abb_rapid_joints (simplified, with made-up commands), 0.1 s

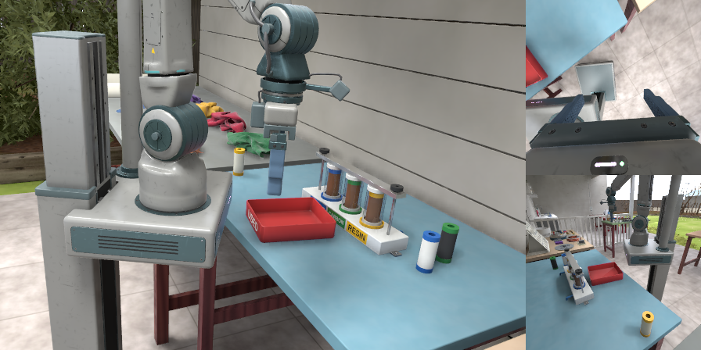R joints 20 -7 -23 130 -3 57 -42, 275 -220 314, 0 0 -100, 0 -100 0, 110. Torso joints 545. Base. Camera 265 -906 557, -1 94 -34, 100 4 7
MoveAbsJ [20.5,-7.1,-23.3,129.7,-3.4,56.9,-41.7], v10, fine, tool0;
g_MoveTo 110.0;
Set_torso [544.7];
Set_base [0.0,0.0,0.0];

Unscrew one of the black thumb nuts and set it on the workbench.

MoveAbsJ [20.5,-7.1,-23.3,129.7,-3.4,56.9,-41.8], v80, fine, tool0;
Set_base [0.0,0.0,1.5];
